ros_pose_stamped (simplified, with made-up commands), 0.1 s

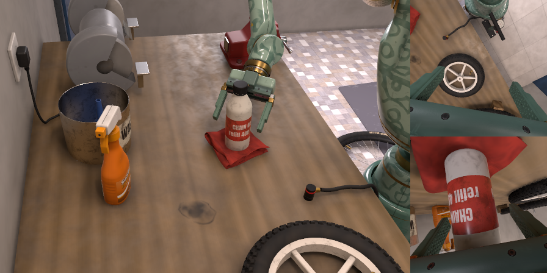R 371 -409 91, 85 15 -50, -18 98 0, 100. L 412 -4 431, 0 0 -100, 0 100 0, 110. Camera 1119 -65 723, -66 -38 -64, -54 84 5
right_pose: {position: {x: 0.3706, y: -0.4085, z: 0.0912}, orientation: {x: -0.075, y: 0.864, z: 0.046, w: 0.496}}
right_gripper: {position: 0.0998}
left_pose: {position: {x: 0.4118, y: -0.0044, z: 0.4315}, orientation: {x: 0.000, y: -1.000, z: 0.000, w: 0.000}}
left_gripper: {position: 0.1100}

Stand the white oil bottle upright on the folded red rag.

right_pose: {position: {x: 0.3705, y: -0.4084, z: 0.0920}, orientation: {x: -0.075, y: 0.864, z: 0.046, w: 0.496}}
left_pose: {position: {x: 0.4118, y: -0.0045, z: 0.4315}, orientation: {x: 0.000, y: -1.000, z: 0.000, w: 0.000}}
